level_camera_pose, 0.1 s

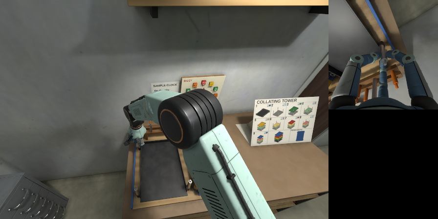R -150 615 436, -7 99 8, -60 -10 80, 11, tips 0 -13 145, 13 8 147, -11 7 146. Base. Head -8 40. Camera 710, 0 65 76, 100 0 0
R462654359493599508440490580011t500500500i500500500m500500500 B500500500 E500500

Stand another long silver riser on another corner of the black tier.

R462652359493599507440490579022t500492500i506503500m493504500
